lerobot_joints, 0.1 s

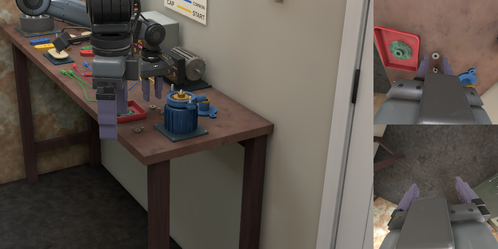R joints -34 98 14 101 -69 3 105, 363 -552 1175, 0 0 -100, 0 -100 0, 94. L joints -13 -8 13 90 18 -75 92, 317 306 867, 0 0 -100, 83 56 0, 32. Torso joints 768. Base. Camera 557 -1520 1622, -6 90 -42, 100 8 1
{"right_j1.pos": -34.2, "right_j2.pos": 98.3, "right_j3.pos": 14.5, "right_j4.pos": 100.8, "right_j5.pos": -69.1, "right_j6.pos": 3.0, "right_j7.pos": 104.9, "right_grip.pos": 100, "left_j1.pos": -13.3, "left_j2.pos": -8.0, "left_j3.pos": 13.1, "left_j4.pos": 90.4, "left_j5.pos": 17.7, "left_j6.pos": -74.6, "left_j7.pos": 92.0, "left_grip.pos": 34, "t1.pos": 768.4, "forward.pos": 0.0, "left.pos": 0.0, "turn_left.pos": 0.0}

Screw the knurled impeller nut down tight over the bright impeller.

{"right_j1.pos": -34.2, "right_j2.pos": 98.3, "right_j3.pos": 14.5, "right_j4.pos": 100.8, "right_j5.pos": -69.1, "right_j6.pos": 3.1, "right_j7.pos": 104.8, "right_grip.pos": 100, "left_j1.pos": -12.5, "left_j2.pos": -8.3, "left_j3.pos": 13.6, "left_j4.pos": 88.0, "left_j5.pos": 17.4, "left_j6.pos": -72.9, "left_j7.pos": 91.9, "left_grip.pos": 34, "t1.pos": 768.3, "forward.pos": 0.1, "left.pos": -0.1, "turn_left.pos": 0.0}
